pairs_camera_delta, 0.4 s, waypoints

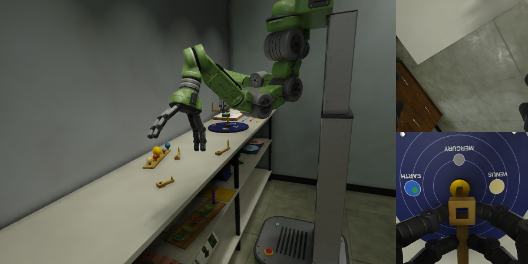R 200 -160 1750, 6 97 25, -45 25 -86, 19, tips 18 -17 145, 18 18 146, -18 12 144, -18 -11 144. L -57 25 673, -20 96 -18, 84 27 48, 126, tips 18 74 147, 18 -74 147, -18 -74 147, -18 74 147. Base. Camera 437, -7 -96 -25

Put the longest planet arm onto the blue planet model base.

R: position x=+3 y=+33 z=+13 rotation rx=+0.0 ry=+0.2 rz=-0.7 grip=-15 thumb thumb_x=+1 thumb_y=+31 thumb_z=-18 index index_x=+0 index_y=-45 index_z=-31 middle middle_x=+0 middle_y=-35 middle_z=-23 ring ring_x=+1 ring_y=+34 ring_z=-22 | L: position x=+0 y=+0 z=+0 | base forward=+0 left=+0 turn_left=+0.0
